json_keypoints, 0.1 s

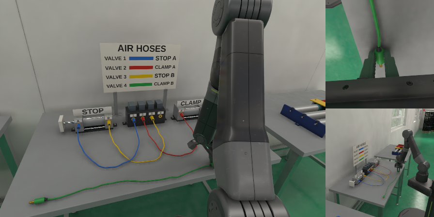R 438 -13 864, 12 -23 -97, 89 46 0, 14. Base. Camera -175 147 1423, 87 11 -47, 16 -98 7
{"arm": {"points": [424.2, 14.2, 980.3, 423.2, -21.3, 864.4, 453.8, -5.4, 864.4]}, "base": [0.0, 0.0, 0.000]}

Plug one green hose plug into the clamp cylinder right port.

{"arm": {"points": [427.0, 14.1, 990.6, 432.9, -18.0, 874.7, 450.4, -8.4, 874.6]}}
